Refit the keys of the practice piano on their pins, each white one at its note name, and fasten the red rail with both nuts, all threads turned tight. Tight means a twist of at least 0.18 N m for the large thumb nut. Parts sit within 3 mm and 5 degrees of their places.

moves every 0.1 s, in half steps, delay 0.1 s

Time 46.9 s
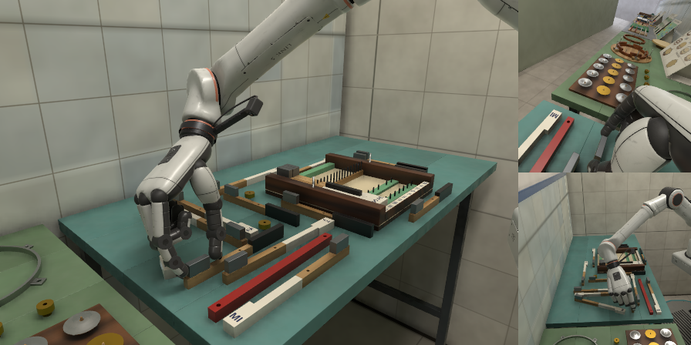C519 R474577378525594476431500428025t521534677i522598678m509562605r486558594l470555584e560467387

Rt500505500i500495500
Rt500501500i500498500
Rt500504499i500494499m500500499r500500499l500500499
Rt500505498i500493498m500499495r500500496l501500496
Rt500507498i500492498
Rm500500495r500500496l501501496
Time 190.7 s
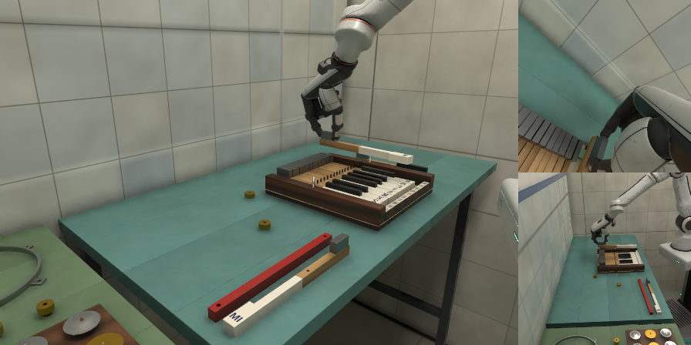C519 R547556506522597512437505577021t521536677i521593678m510562593r486560583l469558575e620437415

R509534500499482503500
R504522500
R502510499501498502500
R502506499
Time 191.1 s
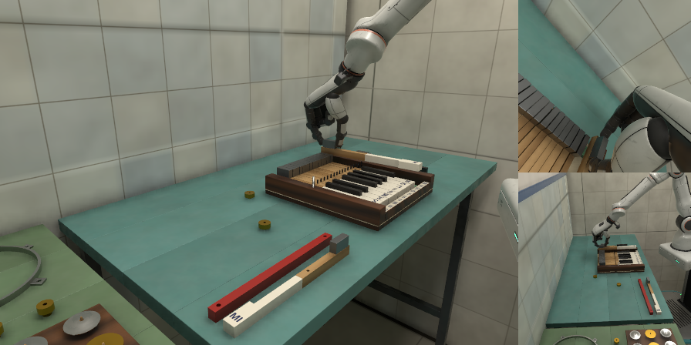C519 R548561506520597514428504570021t521536677i521593678m510562593r486560583l469558575e621437417

hold
hold
R495502496497502499500
R490504494496502497500
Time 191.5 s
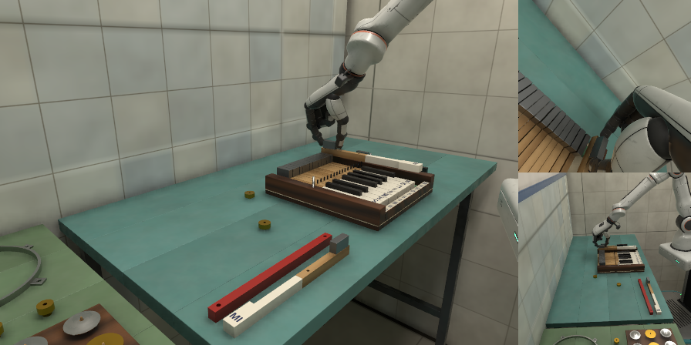C519 R549562506520597515428504569021t521536677i521593678m510562593r486560583l469558575e621437417

R490504494496502497500
R495504496
R498504496
R499506498
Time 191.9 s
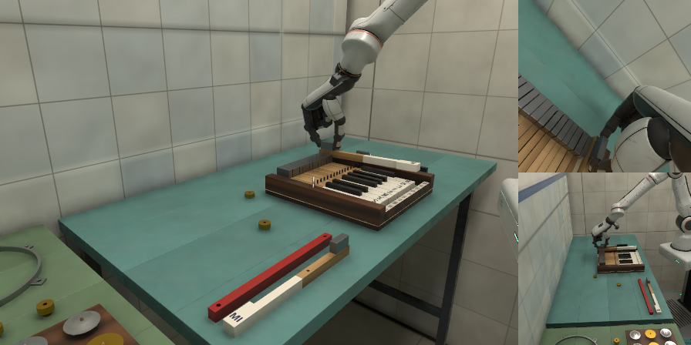C519 R547563505521597512429506570021t521536677i521593678m510562593r486560583l469558575e620438418

R500510500
R502514499
R502514499
R500512500
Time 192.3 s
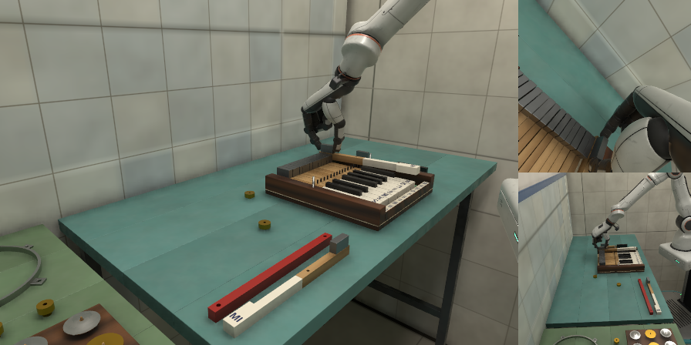C519 R547565505521597512429507570021t521536677i521593678m510562593r486560583l469558575e619438418

R500508500
hold
hold
R503506501502500504500
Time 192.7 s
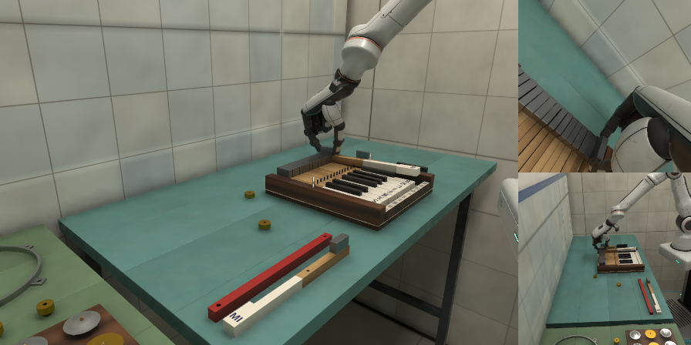C519 R547566505521597512429506570021t521536677i521593678m510562593r486560583l469558575e618439419

R504514500503502505500
R504518498
R502518499501500502500
R502514499502500504500
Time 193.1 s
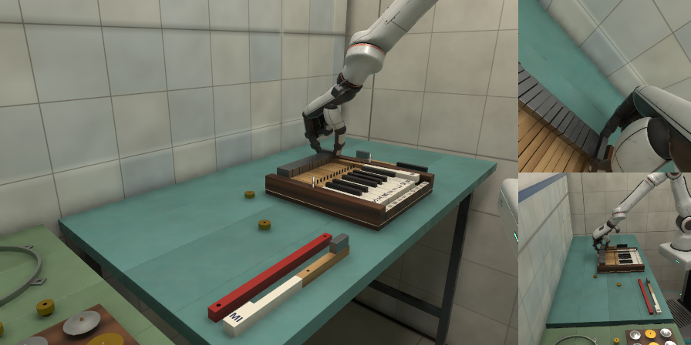C519 R547569505519597513429504571021t521536677i521593678m510562593r486560583l469558575e618439419

R504510498502500504500
R503504496504500503500
R501502497504500503500
hold
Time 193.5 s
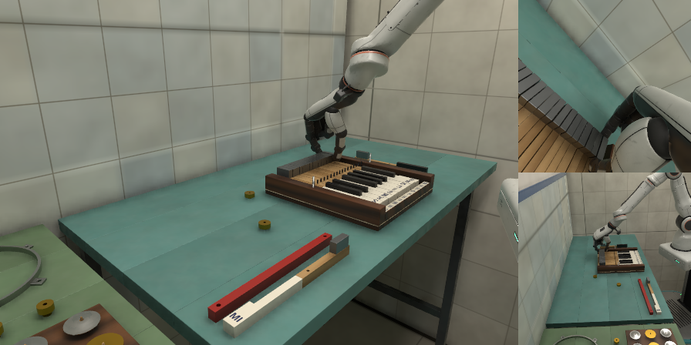C519 R547570504517597516429501571021t521536677i521593678m510562593r486560583l469558575e618439419

hold
R502502499
hold
Rt501505499i501496499
Rt500501500i500499500
R500500500t500499500i500501500
Rt500498500i500501500
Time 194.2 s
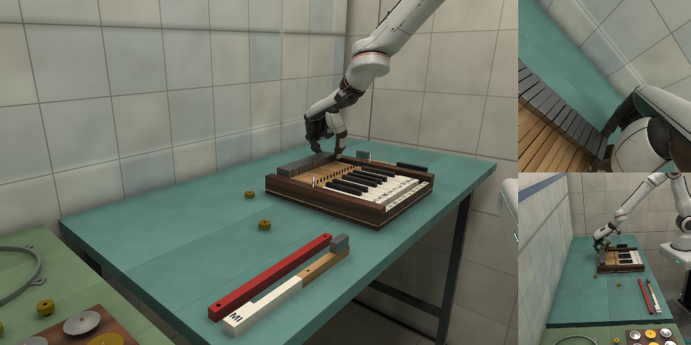C519 R547570504516597516429500571021t521536677i521594678m510562593r486560583l469558575e618439419

Rt500498500i500502500
Rt500498500i500502500
Rt500495500i500506500m500500502r500499502l500499501
Rt501490500i500511500m500498505r500498506l500499502
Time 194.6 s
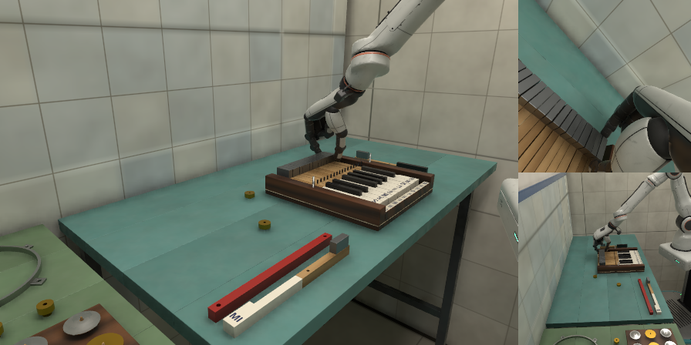C519 R547570505516597516429500571025t520533677i521596678m510562593r486560583l469558575e618439419

Rt501492500i500511500m499499509r500498507l500499502
Rm499500508r500499507l500499502
Rt500499500m499501506r500499504l500500502
Rr500500503l500500502
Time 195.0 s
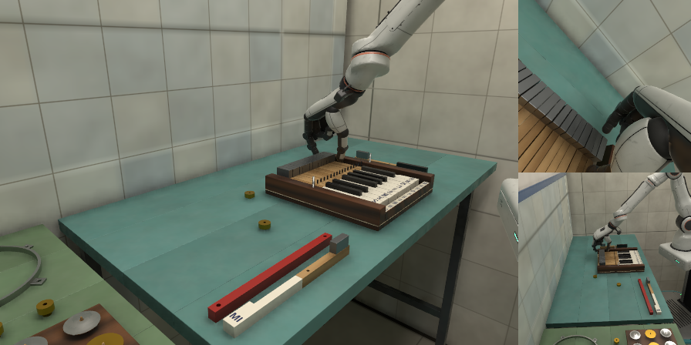C519 R547570505516597516429500571039t521525677i521608678m509561603r486558591l469557578e618439419

R502494499t500497500i500503500m500500502r500500502l501500502
R504484503499500503500l501500502
R508474507497500504500l500500502
R516470512496500505500l500500502
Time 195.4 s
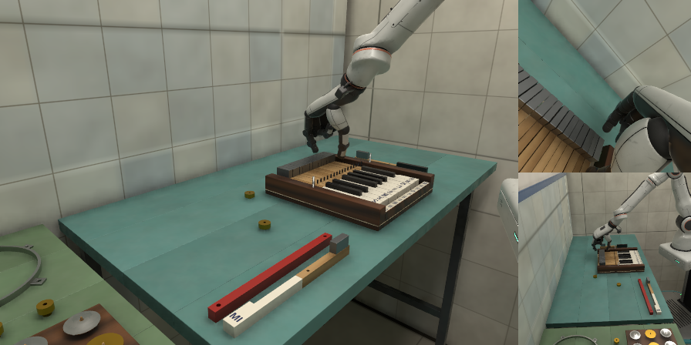C519 R548567505515598516429500571043t521522677i521611678m509562605r486557593l469557581e619438418

R518466515494500506500l500500502
R521474518492500507500
R521490518492500507500l501499502
R522500520492500507500
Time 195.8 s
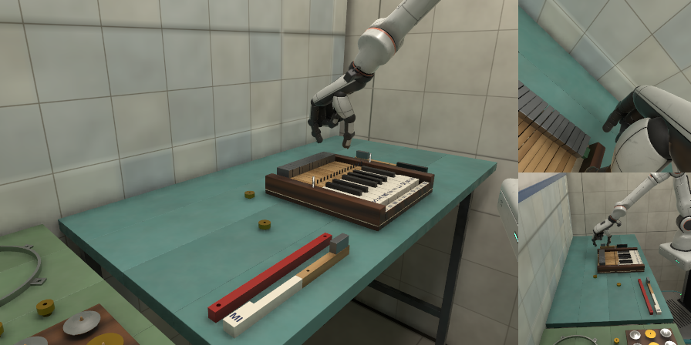C519 R552561508511599511429500571043t521522677i521611678m509562605r486557593l469557583e624437417

R525502520492500507500
R527502524492500507500
R527500524491500509500
R531502526490500510500
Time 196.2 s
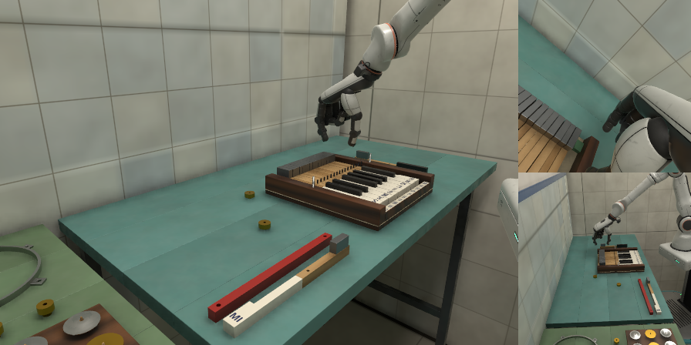C519 R556561512506600506429500571043t521522677i521611678m509562605r486557593l470556584e626437419

R534502532491500512500
R536502533489498513500
R536500533488498511500
R536502533488500511500
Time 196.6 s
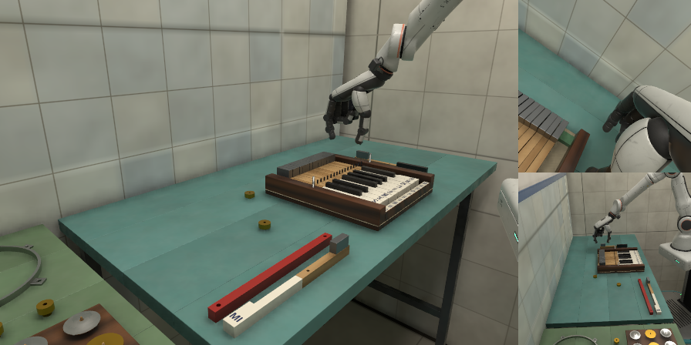C519 R564561519496600497428500570043t521522677i521611678m509562605r486557593l470556584e628438424

R536502533488500511500
R537502534491500512500
R537502534491500512500
R538504532488500511500
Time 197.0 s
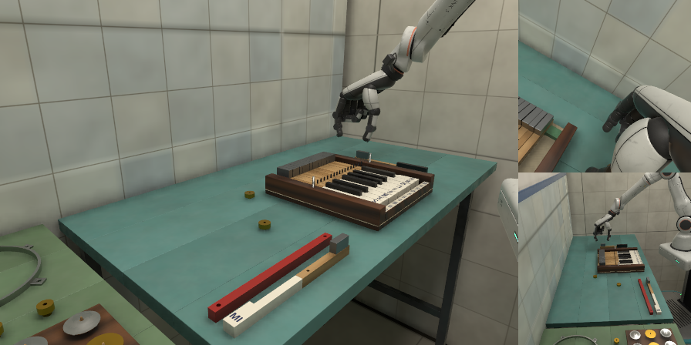C519 R571561526488599489428499570043t521522677i521611678m509562605r486557593l470556584e631441432

R538504532488502511500
R536514533488502511500
R535526531488500511500
R528540526490500508500
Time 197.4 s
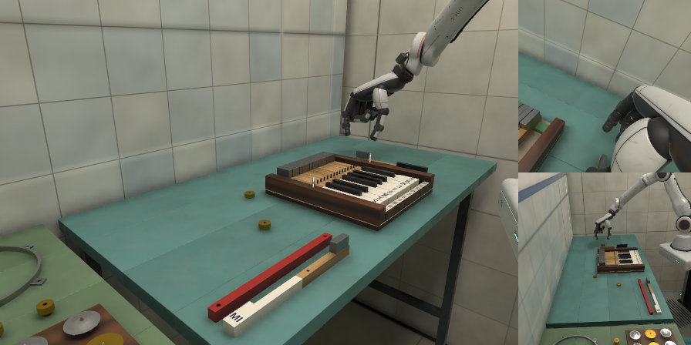C519 R579562533479596480429499570043t521522677i521611678m509562605r486557593l470556584e634445440

R520548516494500506500
R511540508497500504500
R504526503
R500510500
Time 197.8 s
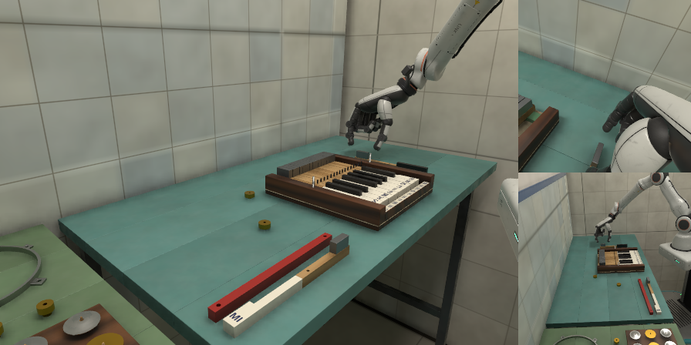C519 R582571536475594475428499570043t521522677i521611678m509562605r486557593l470556584e635451450

hold
hold
R499508498t500505500i500496500
R499516498t500506500i500495500
R499524498t500506500i500495500
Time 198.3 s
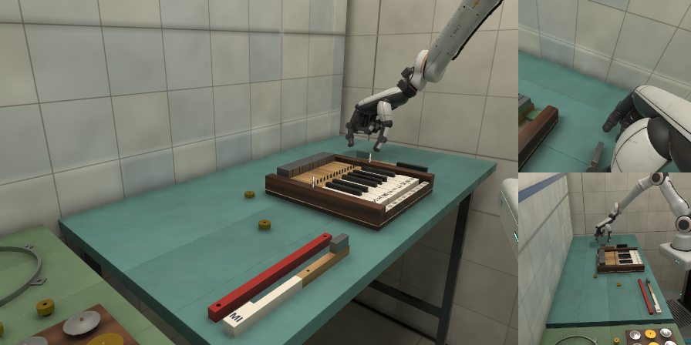C519 R582572536476594476428499570043t521522677i521611678m509562605r486557593l470556584e635452450

R500526500t500505500i500495500
R500522500t500505500i500495500
R500512500t500505500i500495500
Rt500505500i500495500
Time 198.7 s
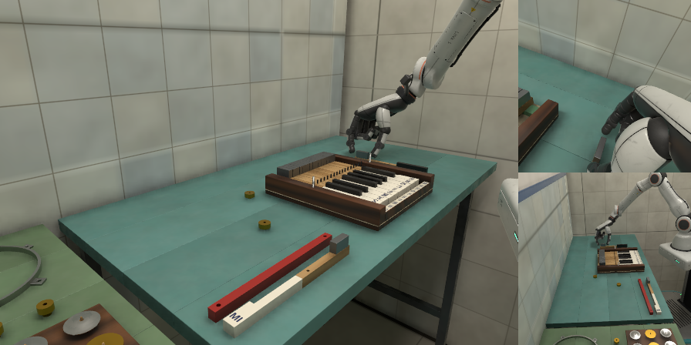C519 R582576536476594476428499570033t521529677i522605678m509562605r486557593l470556584e635454453

R501504497t500505500i500495500
Rt500505500i500495500
Rt500505500i499495500
Rt500505500i499495500
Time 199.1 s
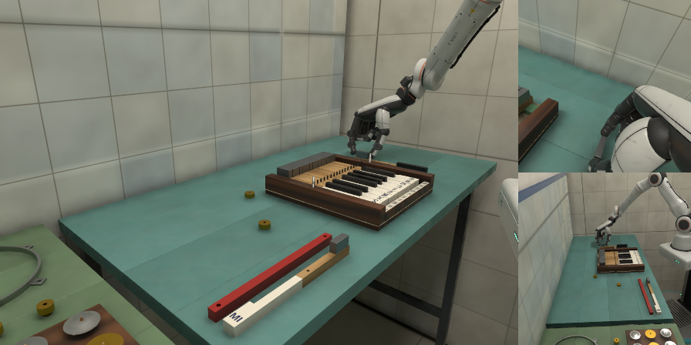C519 R582577536476594476428499570023t521536677i522599678m509561605r486557593l470556584e635454453

Rt500501500i500494500
Rt500503499i500496499
Rt501506498i501494498m500500496r499500496l500500497
hold
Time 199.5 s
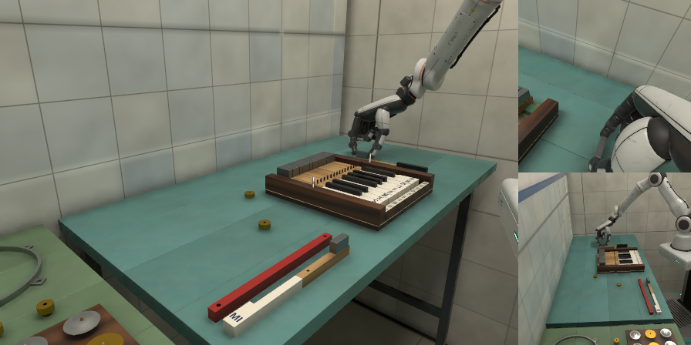C519 R582577536476594476428499570020t521537677i521595678m509561605r486557593l470556584e635454453

Rt500508499i500494499m500500495r500500496l501501496
R500498500m500500495r500500496l501501496
R500490500r500501496
R499476498i501493499m500500496r500501496l500501497
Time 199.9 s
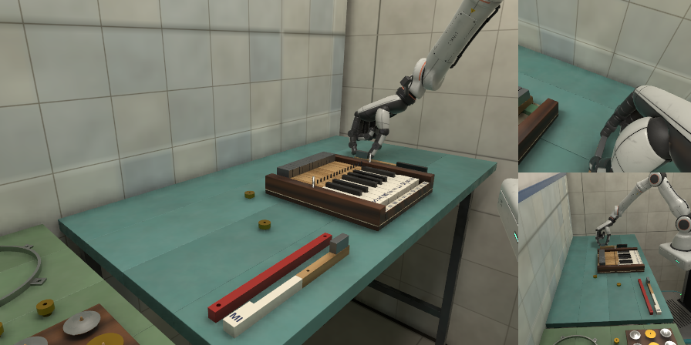C519 R582577536476594476428499570019t521539677i521596678m509562598r486557588l470557579e635454453

R491450491m500500496r500501497l500501497
R478426480499500498500
R453416457m500501498r499502498
R431420438496498497500
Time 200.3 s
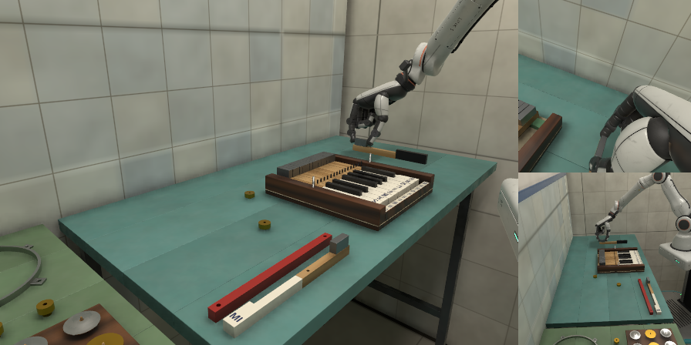C519 R579564533476594476429499570019t521539677i522596679m509562594r486558584l469558576e635449447

R414442424495498496500
R409470422495500496500
R415496426496500497500
R430512436496498497500
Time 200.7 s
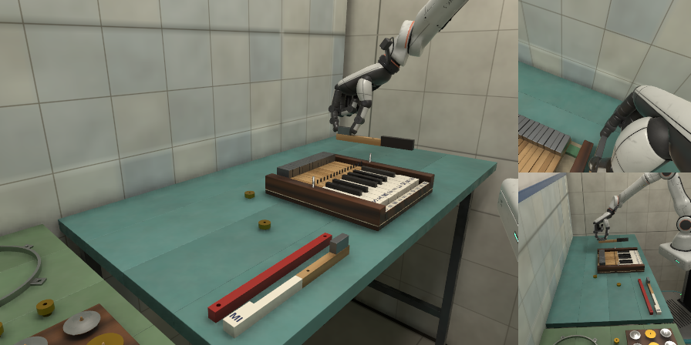C519 R560554517479594474429503570019t521539677i522596679m509563593r485560583l469558575e630441432

R453530457
R477538479498500501500
R493534492
R499522498
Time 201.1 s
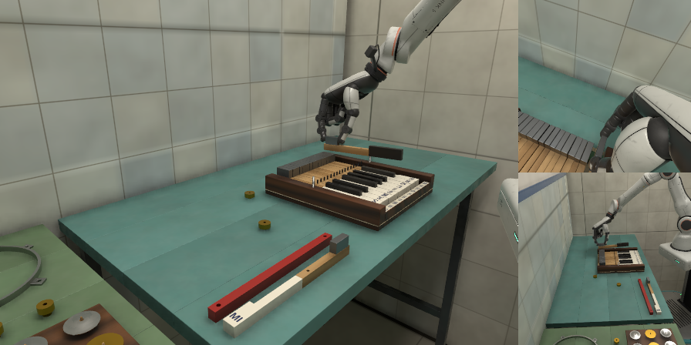C519 R552559509480594473428505570019t521539677i522596679m509563593r485560583l469558575e627441430

hold
hold
hold
R499504494500502500500t502507498r500500499
R498506492501504502500
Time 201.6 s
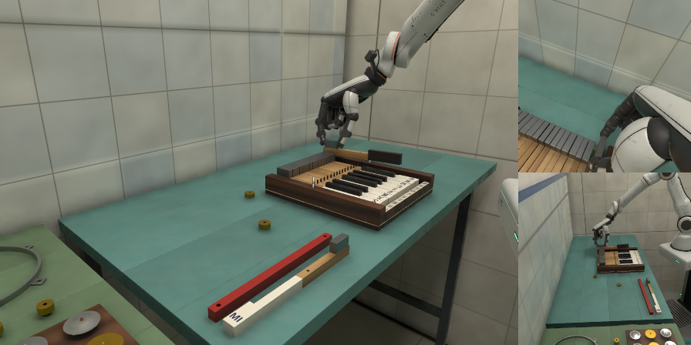C519 R551562509479594472428505570019t521539677i522596679m509563593r485560583l469558575e626441431

R499508494
R501506497
R499510498
R500512500
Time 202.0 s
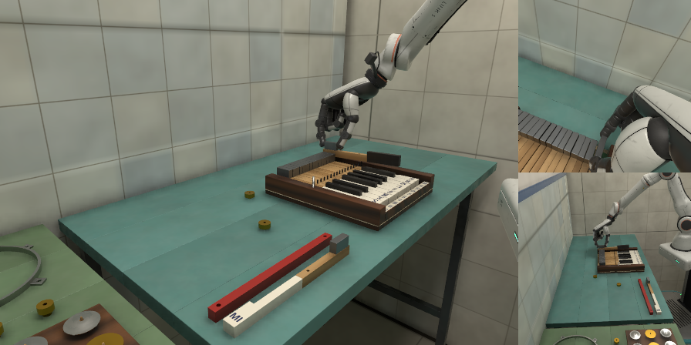C519 R551563508478594473430504571019t522539677i522596679m509563593r486559583l469558575e626441431

R500514500
R502514499
hold
hold
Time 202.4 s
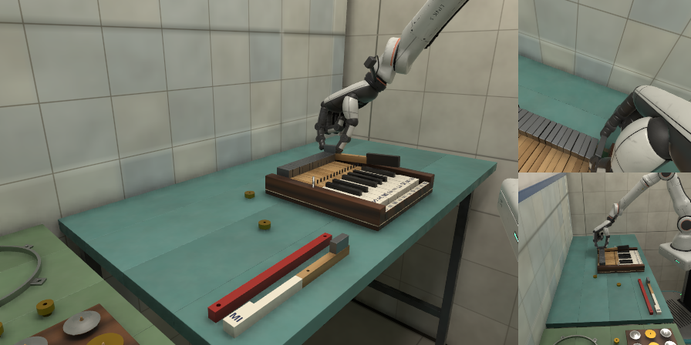C519 R551565508478594473430504571019t522539676i521596679m509563593r486559583l469558575e625442432

Rt500505499
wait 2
R500500500
R500496500
R500488500
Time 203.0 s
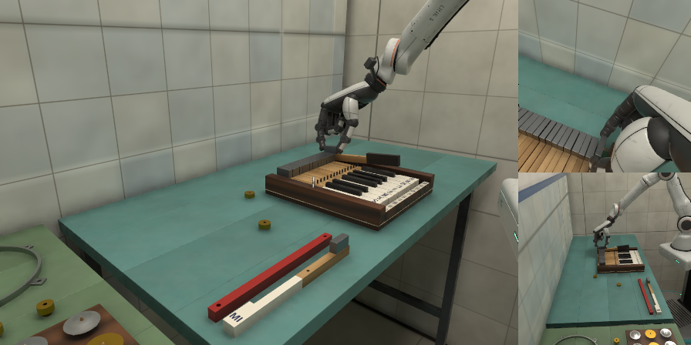C519 R551565508478594473430504571019t522539676i521596679m509563593r486559583l469558575e625442432

R502484499
R502486499
R500492500
Rt499506499
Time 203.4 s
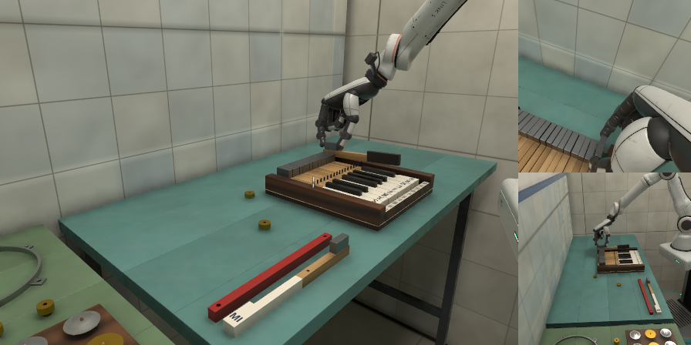C519 R551563508478594473430504571019t522539676i521596679m509563593r486559583l469558575e626441430

hold
hold
R502502499501498502500
R503502501502496504500
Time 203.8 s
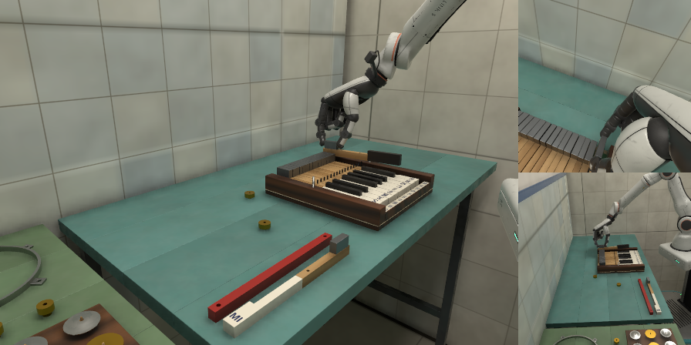C519 R551562508478594473430504571019t521538677i522595679m509563593r486559583l469558575e626441430

R503502501502496504500
R503502501504498503500
hold
R502502499501500502500
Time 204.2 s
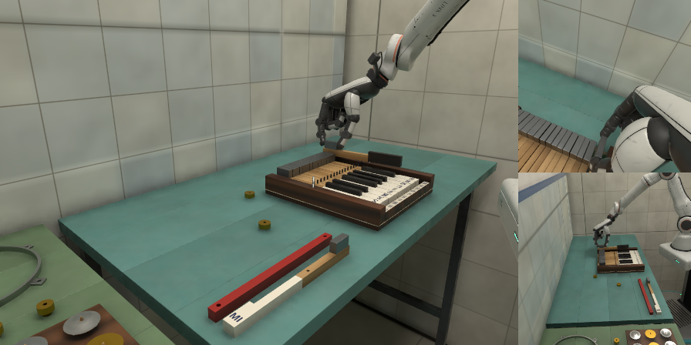C519 R551562508477594475428501569019t521538677i522595679m509563593r486559583l469558575e626441431

hold
hold
R499502498499504498500
R496502497498506496500
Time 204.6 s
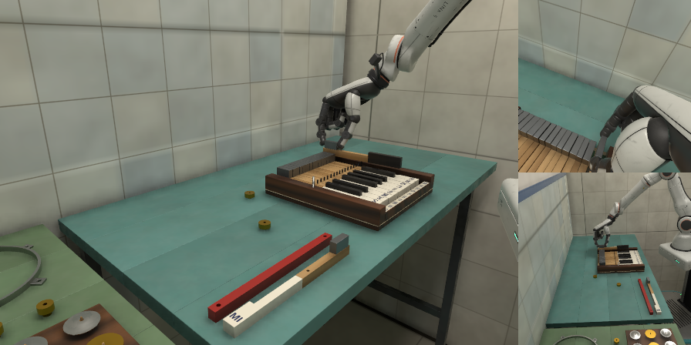C519 R551562508476594475428500569019t521538677i522595679m509563593r486559583l469558575e627441431

R495504496498504496500
R499506498
R502510499
R502514499
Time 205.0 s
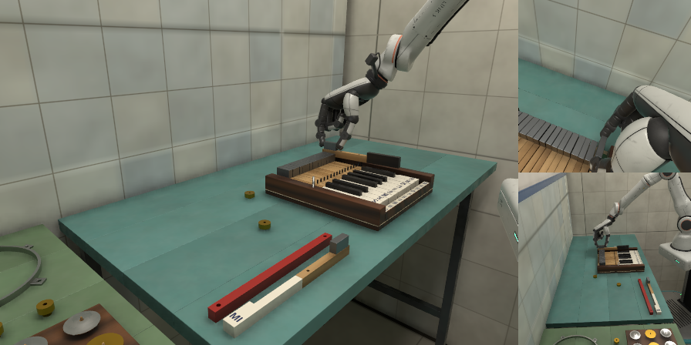C519 R551563508477594475430502571019t521538677i522595679m509563593r486559583l469558575e626441430

R501514497
R499512498t502507499
R500508500
hold
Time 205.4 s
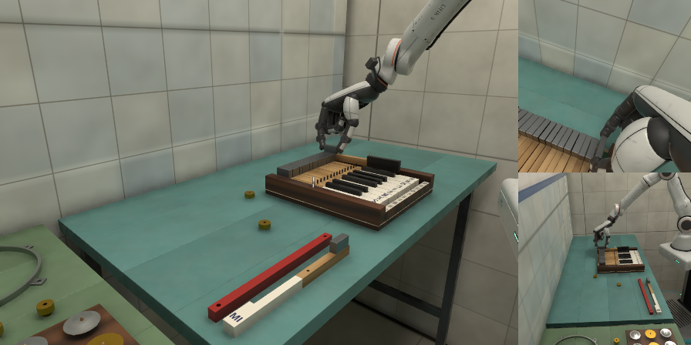C519 R551565508477594475430502571019t521538677i522595679m509563593r486559583l469558575e626441431

hold
hold
R500508500499500498500
R500512500498500496500
R500516500
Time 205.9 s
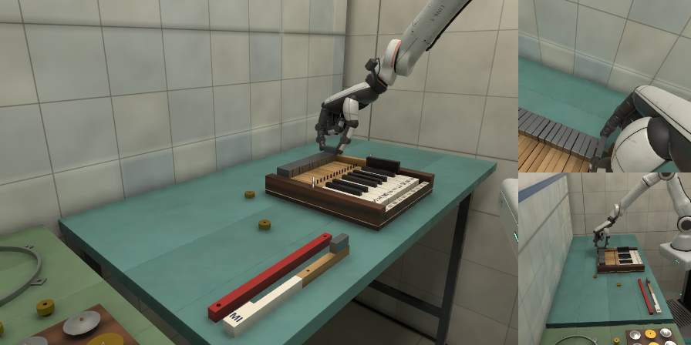C519 R551566508477594475430502571019t521538677i522595679m509563593r486559583l469558575e625442432

R502518499
R501514497501500502500
R503510496505500504500
R504506498505500504500
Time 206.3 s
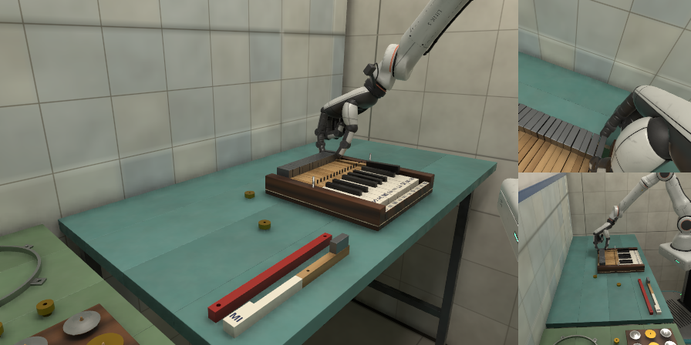C519 R551569508478594474430504571019t521538677i522595679m509563593r486559583l469558575e624443434

R504502498504500503500
R501502497
hold
hold
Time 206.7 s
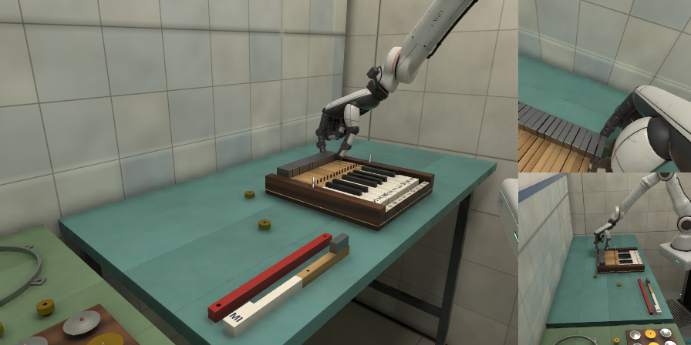C519 R551570508476594477430500571019t521538677i522595679m509563593r486559583l469558575e625442433

hold
R504502503491500509500
R506504506485498518500
R507504505490500515500
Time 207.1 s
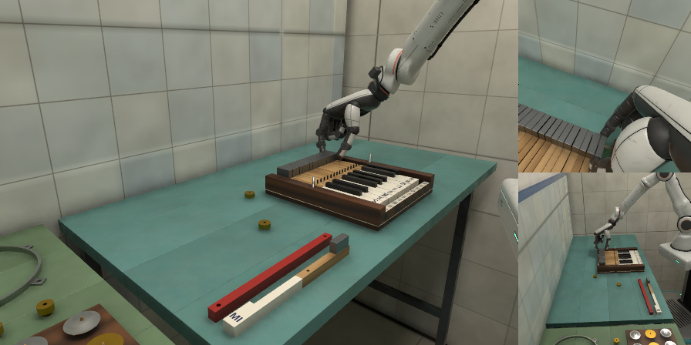C519 R551570508472592473429499571019t521538677i522595679m509563593r486559583l469558575e625443434

R504502500498500508500
hold
hold
hold
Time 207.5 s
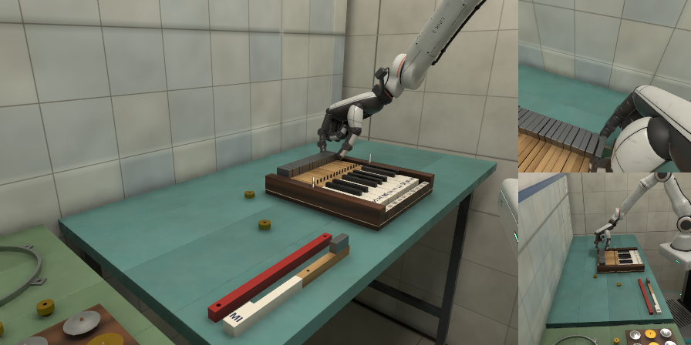C519 R552570508467590471429497571019t522539677i522596679m509563593r486559583l469558575e626445438

Rt500503499i500496499
R500500500t500499500i500499500
Ri500501500
Rt500499500i500502500
Rt500498500i500503500
Rt500497500i500503500
Rt500492500i500507500m500500503r500499503l500499502
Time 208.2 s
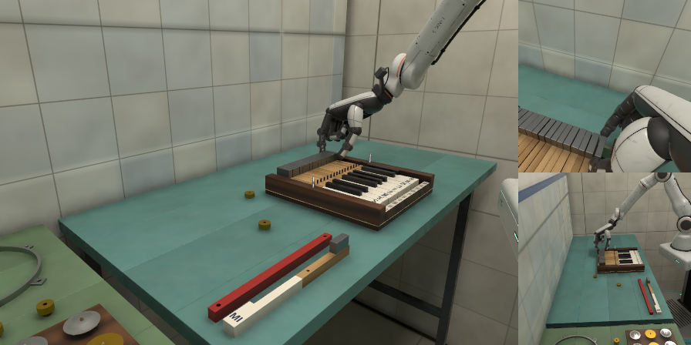C519 R552570508467590470429497571023t521536677i521598679m509563593r486559583l469558575e626445438

Rt500489500i500510500r500500505l500500504
Rm500500508r500500505l500500505
Ri500504500m500500508r500501505l500500504
Ri500500499m500499508r500500503
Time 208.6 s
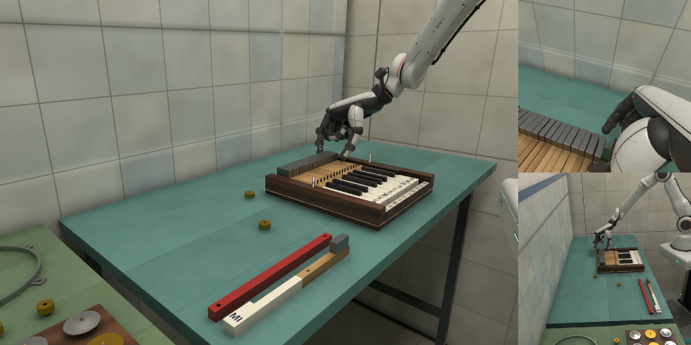C519 R552570508467590470429497571036t521527677i521607679m509563596r486559587l469558578e626445438

Rr500500503l500500502
R499494498t500497500i500503500l501500502
R499482498t500497500i500504500r500499502
R500468496500502500500l501499501
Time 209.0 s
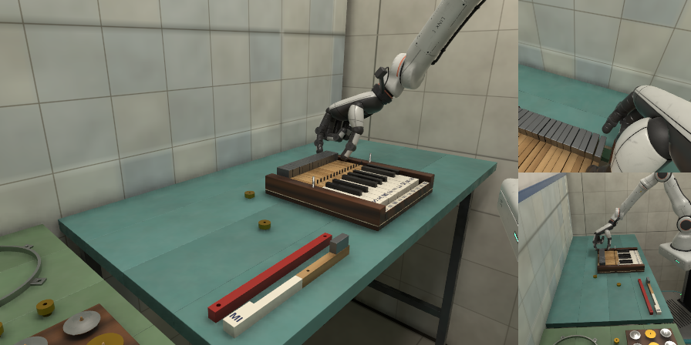C519 R552569508467590470429497571040t521524677i521609678m509561605r486559591l469557582e626444437

R500458491496504497500r500499501
R498464476490510494500r500499501l500499501
R494484460484516491500r500499501
R492498445481522486500l501499501
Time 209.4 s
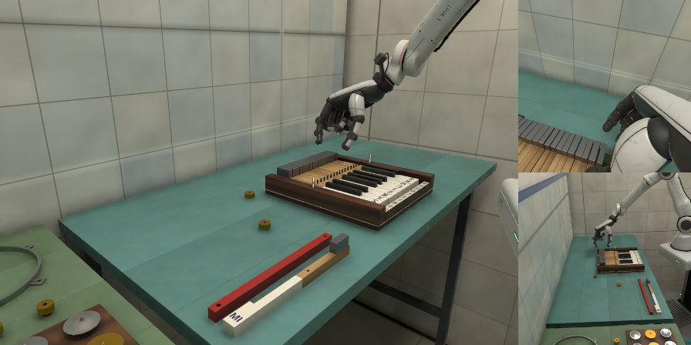C519 R551562507467589470431499573044t521522677i521612678m509561605r486558593l469557583e628441431

R492502440480524481500
R493500438482524480500
R493500442486520478500
R494500444489518476500
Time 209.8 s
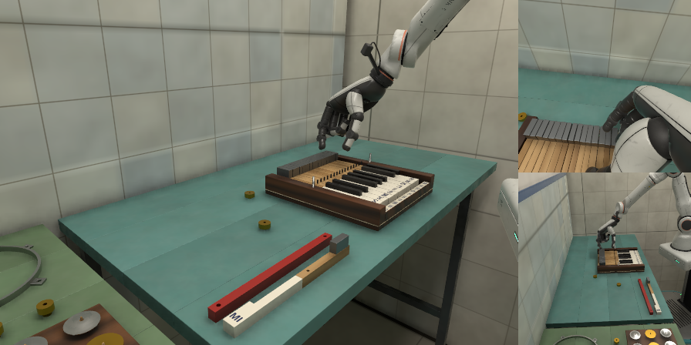C519 R550561493471588461448520583044t521522677i522612678m509561605r486557594l470555584e628437421

R496502447492518477500
R497500449494518476500
R497502449497516474500
R496500447501516472500
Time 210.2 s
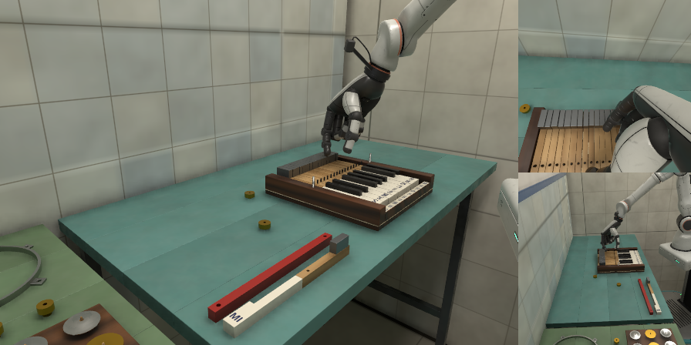C519 R549561481480589459465533588044t521522677i522612678m509561605r486557594l470555584e629435413

R497500445503516473500
R498500442510516472500
R498502439513516470500
R496502436518516470500
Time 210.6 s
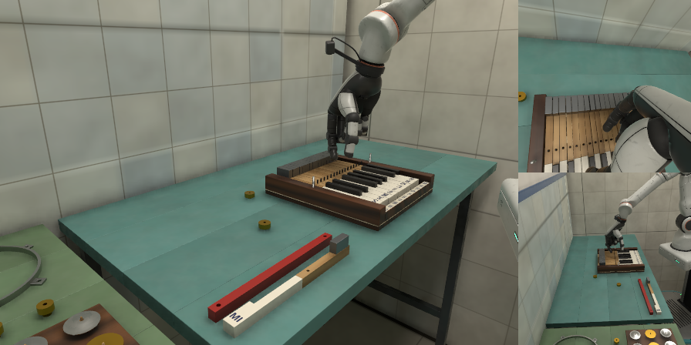C519 R549561469492593464485535592044t521522677i522612678m509561605r486557594l470555584e630433406

R495502434524516473500
R494502430527518478500
R494502430530518484500
R493504429530518488500
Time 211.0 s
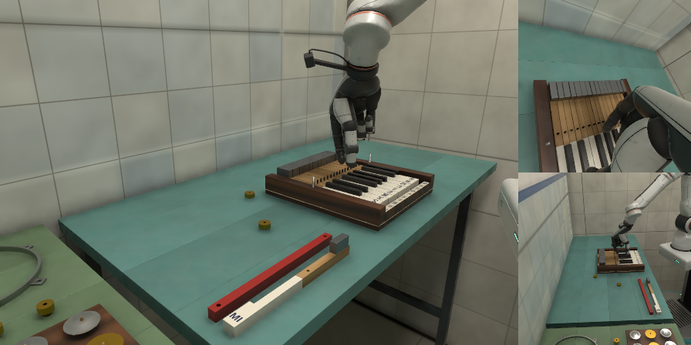C519 R549560456505598481504519598044t521522677i522612678m509561605r486557594l470555584e628433401

R492504427530518492500
R491506425530520500500
R488506424528520505500
R486506421524522510500
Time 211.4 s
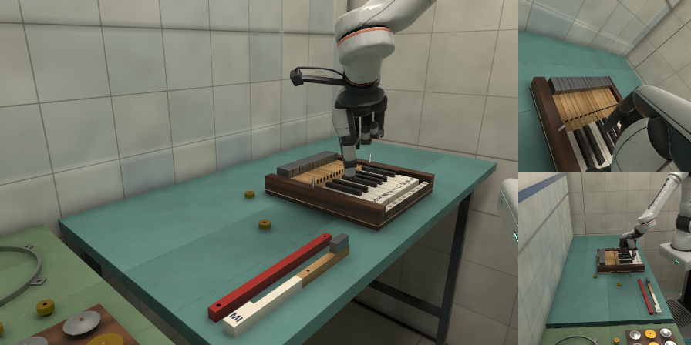C519 R547560441508600504519495598044t521522677i522612678m509561605r486557594l470555584e621434397

R486506421518524515500
R486506416515526519500
R483504416510526522500
R482506414504526523500
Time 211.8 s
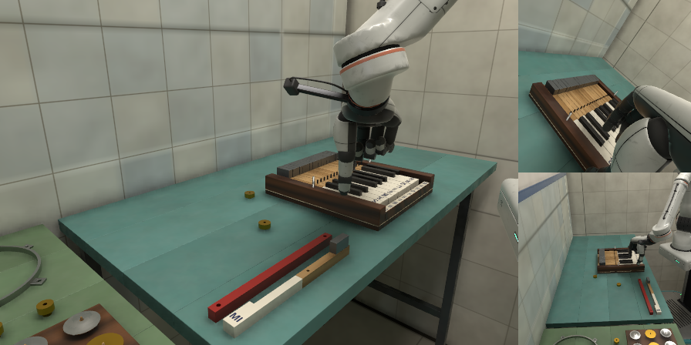C519 R543560425498598521538481591044t521522677i522612678m509561605r486557594l470555584e613437390

R481506412500526525500
R480514410496526525500
R481524412493526524500
R483538425491522521500
